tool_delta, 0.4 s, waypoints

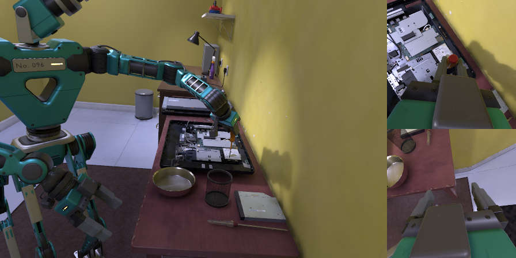R -169 464 504, 74 67 6, 3 6 -100, 94. L 187 380 939, 47 71 53, 75 0 -66, 24. Camera 549, 3 38 92, 100 -8 0

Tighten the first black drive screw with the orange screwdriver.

L495500509500500501476
